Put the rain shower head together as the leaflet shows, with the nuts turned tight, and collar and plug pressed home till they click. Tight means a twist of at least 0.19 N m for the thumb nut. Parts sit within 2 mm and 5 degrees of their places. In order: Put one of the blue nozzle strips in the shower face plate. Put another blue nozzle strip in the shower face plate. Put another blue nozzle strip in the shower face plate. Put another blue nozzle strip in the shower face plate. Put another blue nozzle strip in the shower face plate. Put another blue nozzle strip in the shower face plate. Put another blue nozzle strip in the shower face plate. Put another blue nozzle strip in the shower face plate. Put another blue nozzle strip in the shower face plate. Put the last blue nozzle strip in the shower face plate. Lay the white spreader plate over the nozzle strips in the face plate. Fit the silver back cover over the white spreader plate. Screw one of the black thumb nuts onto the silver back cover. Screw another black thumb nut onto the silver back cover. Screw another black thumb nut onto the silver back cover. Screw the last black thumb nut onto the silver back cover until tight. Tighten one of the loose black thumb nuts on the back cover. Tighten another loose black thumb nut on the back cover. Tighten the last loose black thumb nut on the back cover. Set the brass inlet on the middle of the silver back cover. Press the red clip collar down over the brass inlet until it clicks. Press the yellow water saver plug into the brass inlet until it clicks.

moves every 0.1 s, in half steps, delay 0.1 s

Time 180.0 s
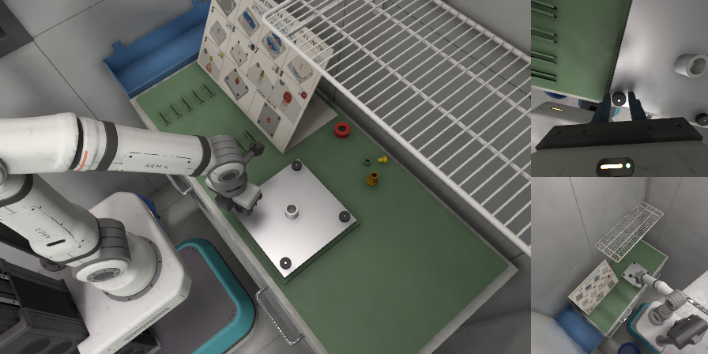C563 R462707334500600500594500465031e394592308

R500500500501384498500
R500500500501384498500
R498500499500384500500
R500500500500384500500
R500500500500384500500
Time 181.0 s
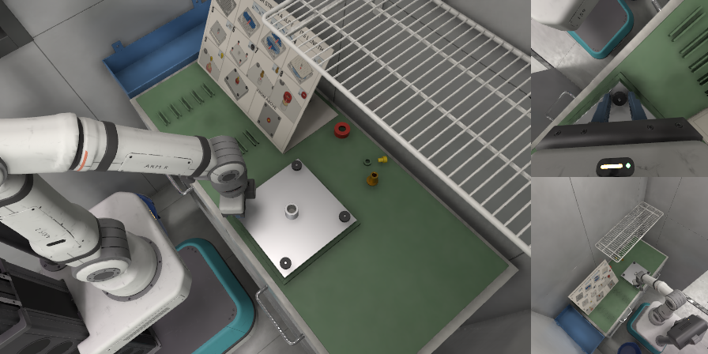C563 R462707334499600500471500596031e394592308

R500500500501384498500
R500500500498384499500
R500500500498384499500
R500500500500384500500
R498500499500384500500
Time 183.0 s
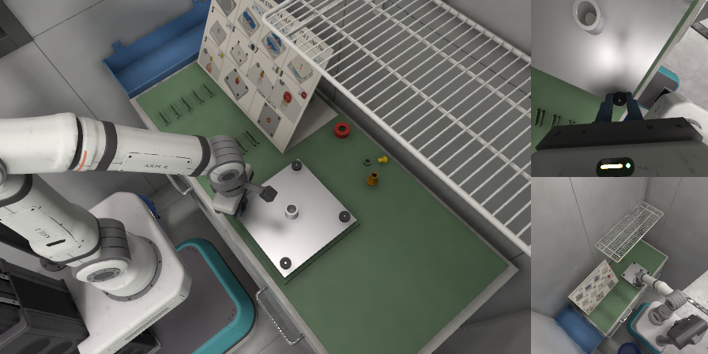C563 R462707334500600500448500415023e393592308

R500500500500616500500
R500500500500616500500
R500500500500616500500
R500500500500616500500
R500500500500616500500
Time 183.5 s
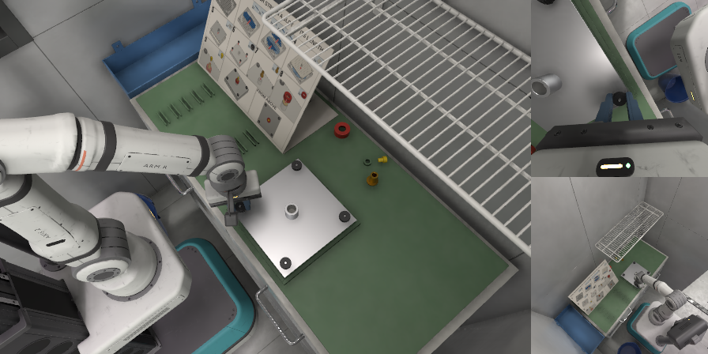C563 R462707334500600500401500514023e393592308

R500500500502616501500
R502500501502616501500
R502500501501616503500
R502500501501616503500
R502500501500616500500
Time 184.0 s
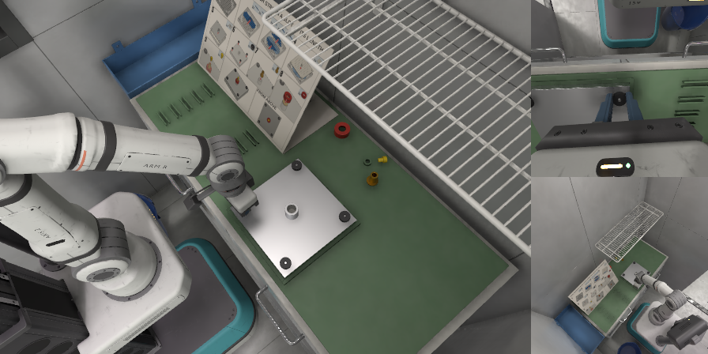C563 R462707334500600500453500589023e393592308

R502500501500616500500
R502500501500616500500
R503500499500616500500
R503500499500616500500
R503500499500616500500
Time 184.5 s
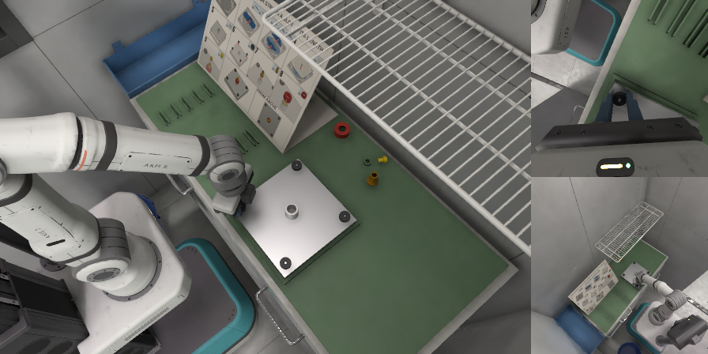C563 R462707334500600500563500578023e393592308

R503500499500616500500
R501500498500616500500
R501500498500616500500
R501500498500616500500
R501500498500616500500
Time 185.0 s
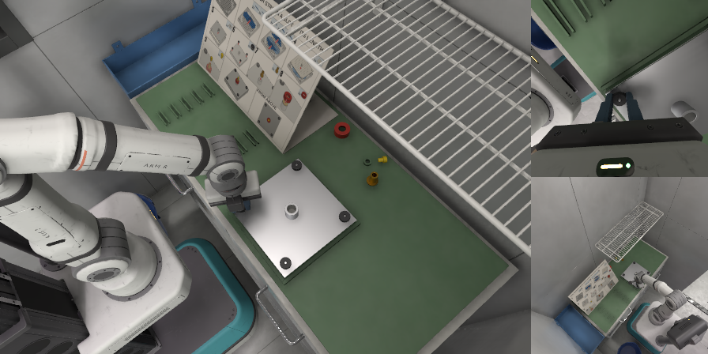C563 R462707334500600500600500494023e393592308

R501500498500616500500
R501500498502616501500
R501500498502608501500
R501500498499570502500
hold
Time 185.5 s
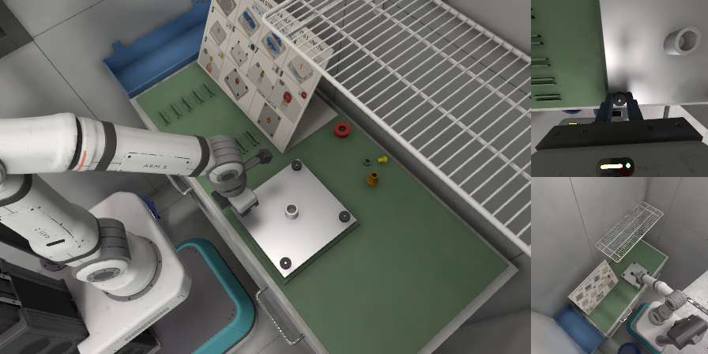C563 R462707334500600500555500417023e393592308

R501500498500504500500
hold
hold
R501500498500498500510
R501500498500498500508
R500500500
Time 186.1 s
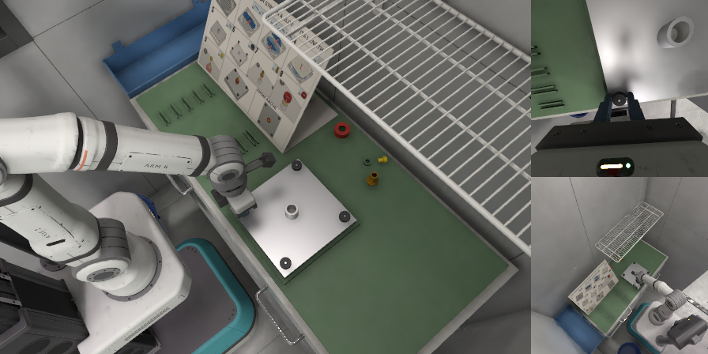C563 R462707334500600500554500416033e394592308

R499500502500500500500
R500500500500492500500
R500500500500452500500
R500500500500410500500
R500500500500388500500
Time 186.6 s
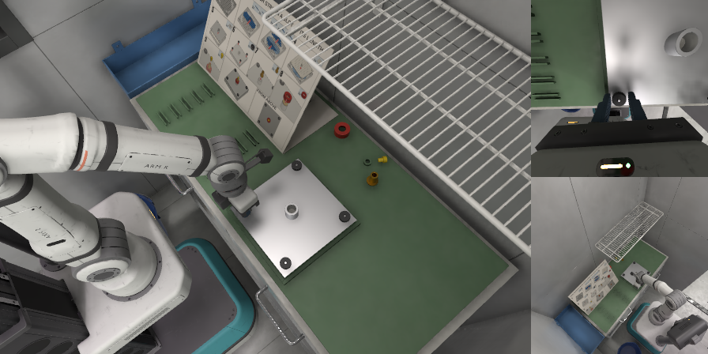C563 R462708334500600500578500438031e394592308

R500500500500382500500
R500498500500382500500
R500498500500382500500
R500500500501382498500
R500500500500382500500
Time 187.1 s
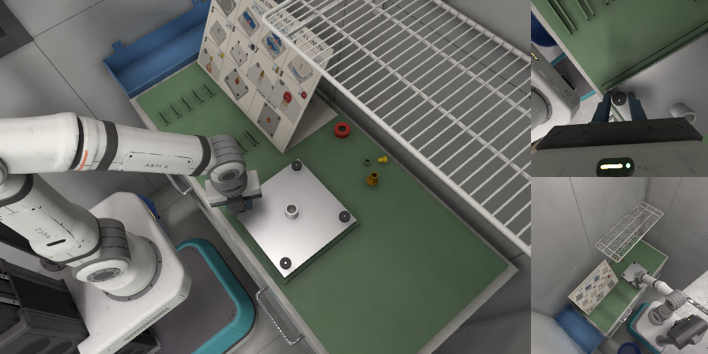C563 R462707334500600500592500539031e393592308

R500500500500384500500
R500500500500384500500
R500500500500382500500
R500500500500382500500
R500500500500382500500
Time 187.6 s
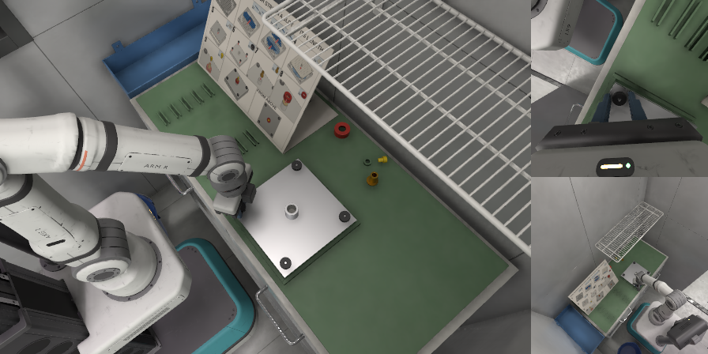C563 R462707334500600500510500599031e394592308

R500500500500382500500
R500500500500382500500
R500500500500384500500
R500500500501384498500
R500500500501382498500
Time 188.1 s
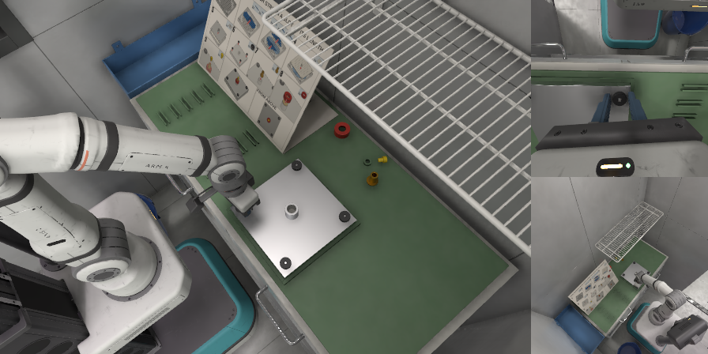C563 R462708334500600500418500557031e394592308

R500500500500382500500
R500500500498382499500
R500500500501382498500
R498498499501390498494
R501498498500430500500
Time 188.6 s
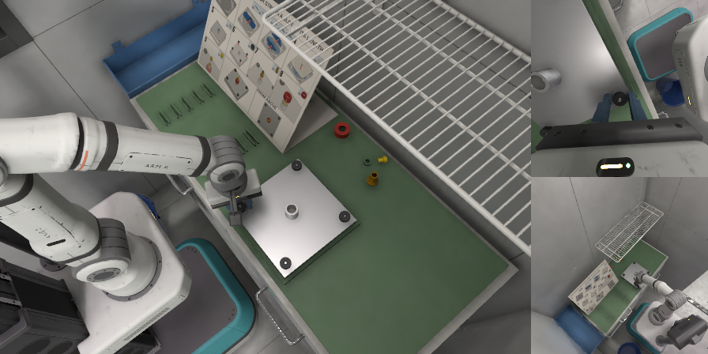C563 R462707334500600500413500450030e393592308

hold
R500502500500496500494
hold
R500500500
R500500500500510500500
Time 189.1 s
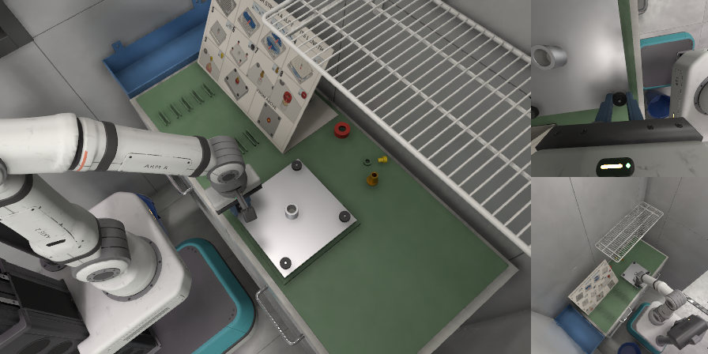C563 R462707334500600500416500446023e393592308

R500500500500550500494
R500500500500594500500
R500500500500618500500
R500500500499622502500
R502500501499624502500
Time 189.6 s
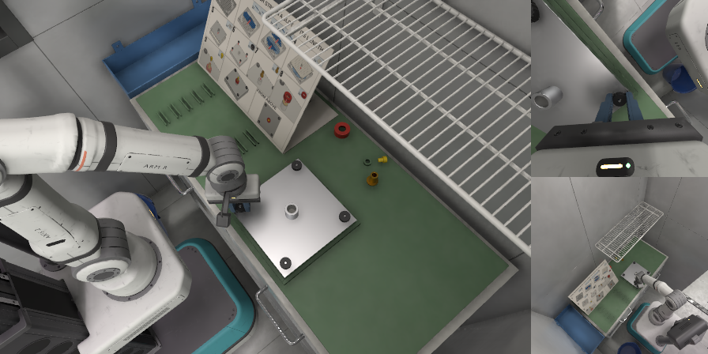C563 R462707334500600500402500522023e393592308

R502500501500624500500
R502500501500624500500
R502500501500622500500
R502500501500622500500
R502500501500624500500
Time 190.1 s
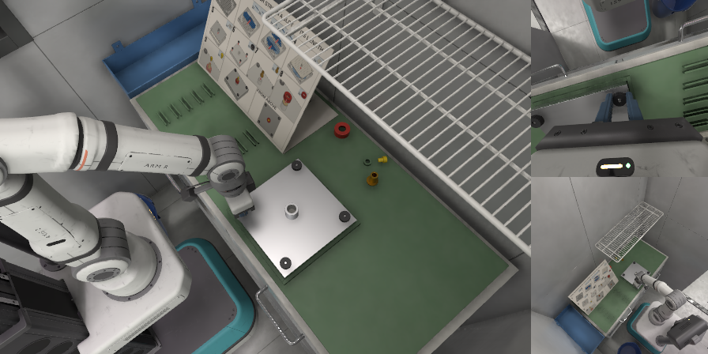C563 R461708334500600500477500597023e394592308

R503500499500624500500
R503500499500622500500
R503500499500622500500
R503500499500624500500
R503500499500624500500
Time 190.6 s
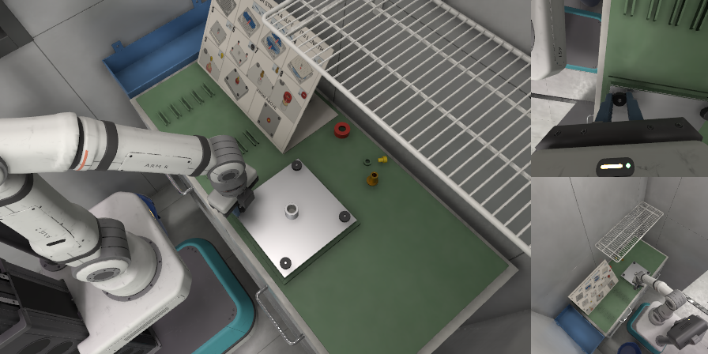C563 R462708334500600500578500563023e394592308

R503500499500616500500
R500500500500574500500
R500500500500530500500
hold
R500500500500500500504
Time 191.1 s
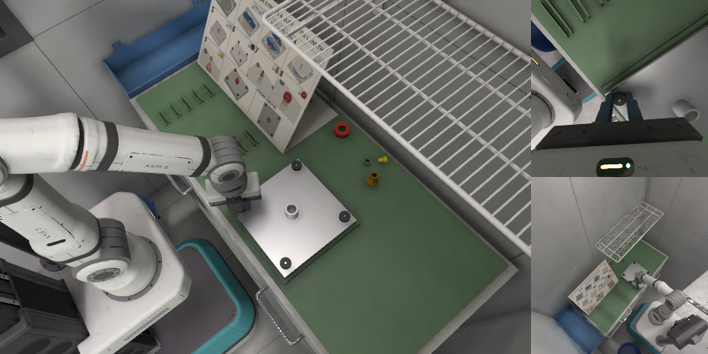C563 R462708334500600500599500512022e394592308

R500500500500504500500
R500500500500534500500
R500500500500560500500
R500500500500548500500
R500500500500522500500
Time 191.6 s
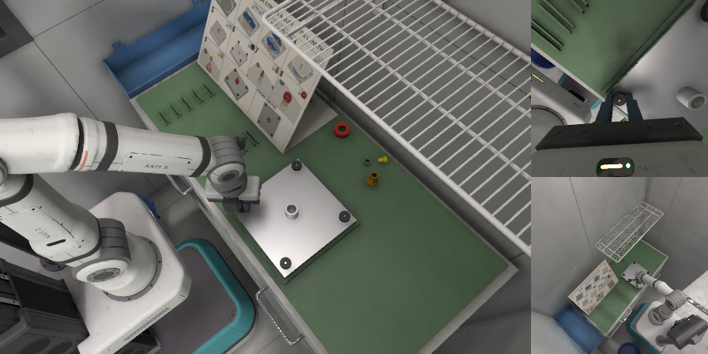C563 R462708334500600500599500484022e394592308

hold
hold
hold
hold
R500500500500536500500
R500500500500564500500
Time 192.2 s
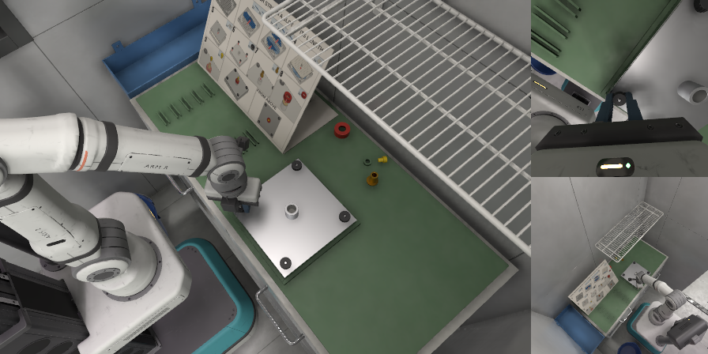C563 R462708334500600500594500467023e394592308

R500500500500552500500
R500500500500522500504
hold
hold
hold
hold
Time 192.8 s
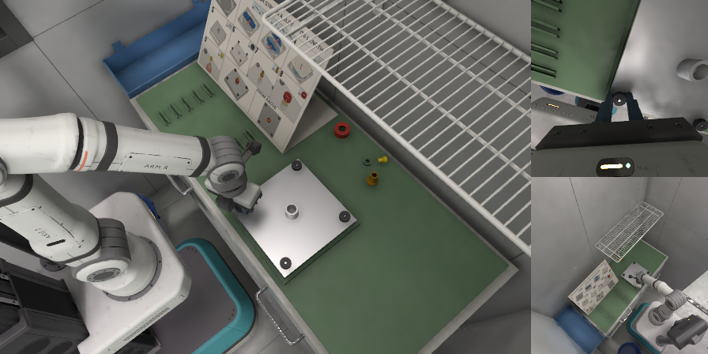C563 R462708334500600500588500452023e394592308

R500500500500500500510
R500500500500500500509
hold
hold
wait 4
R500490500500484500500
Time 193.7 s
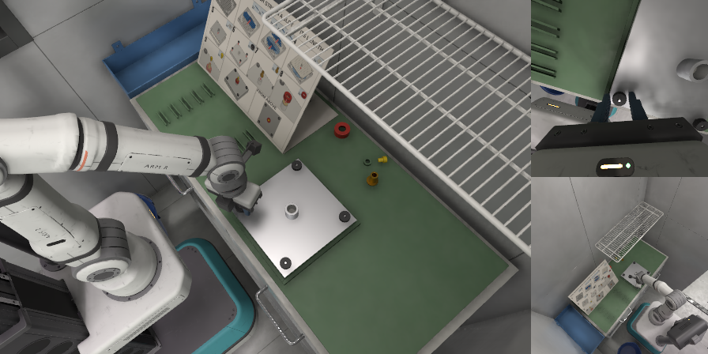C563 R462708334500600500588500452032e394592308

R502480501500464500500
R505470504500436500500
R510468507500412500500
R517476514500396500500
R524490518500390500500
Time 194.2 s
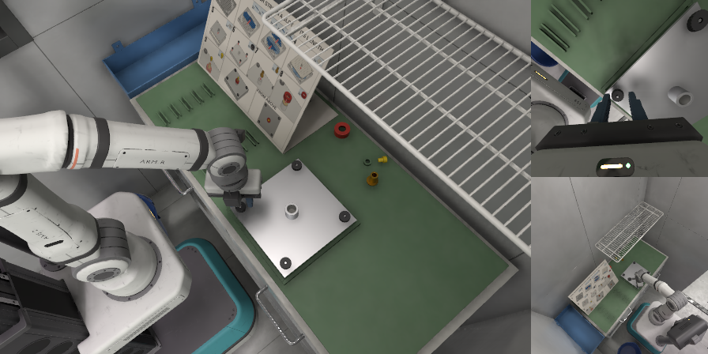C563 R464701336500600500599500513032e392592308

R529500520500388500500
R531500522501388498500
R531500522501390498500
R530500524500390500500
R530500524500388500500
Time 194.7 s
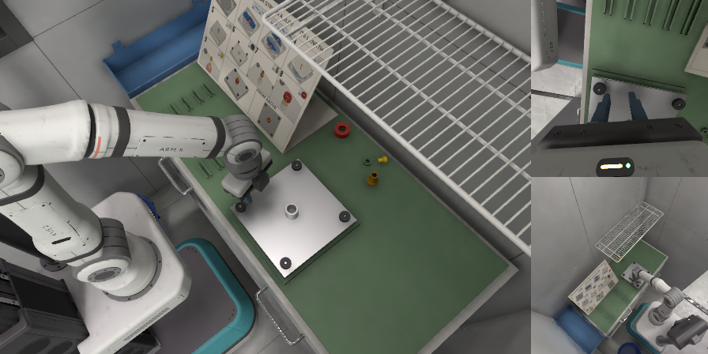C563 R472701342500600500532500595032e400593311

R531500522500388500500
R531500522501388498500
R531500522501388498500
R530500524500390500500
R531500522500390500500
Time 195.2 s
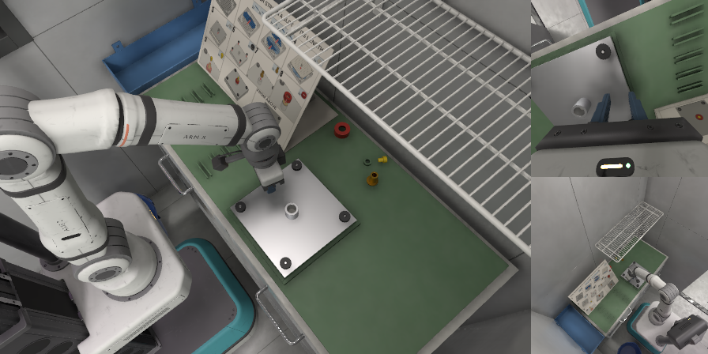C563 R480701348500600500436500577032e408594315

R533502523500388500500
R531500522501388498500
R530500524501388498500
R528500524501388498500
R531500522500388500500
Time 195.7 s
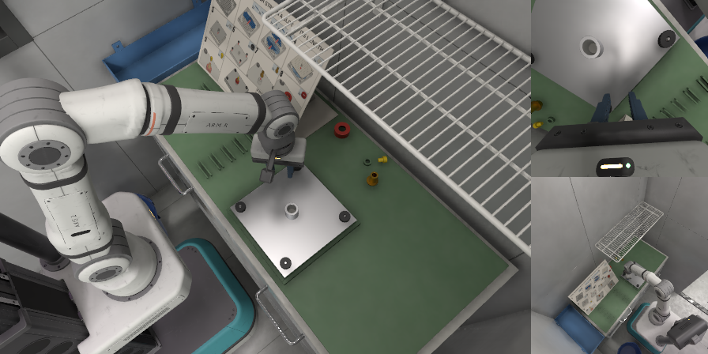C563 R488701354500600500400500496032e416596319

R531500522500390500500
R529502522501390498500
R525504521501390498500
R519514514501392498500
R513526511500400500500
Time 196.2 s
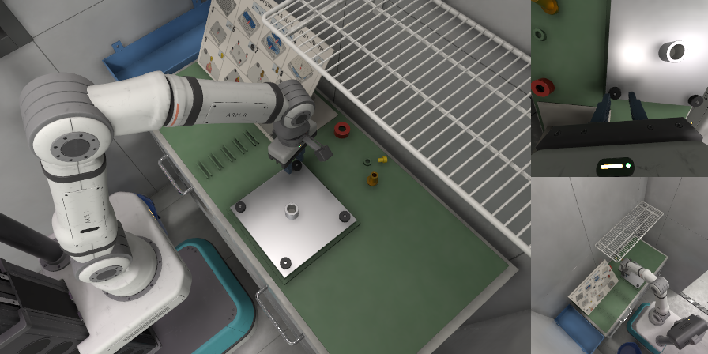C563 R495702359500600500450500414032e422599323

R507528504500424500500
R504522501501450498500
R499510497501474498500
R498502499
hold
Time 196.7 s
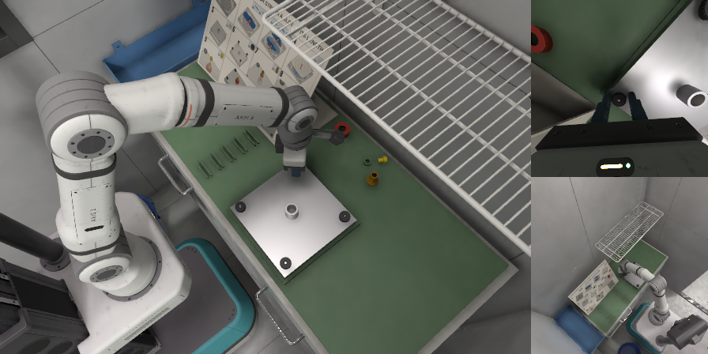C563 R495707360500600500489500401032e425600325

hold
R500500500500500500468
hold
hold
hold
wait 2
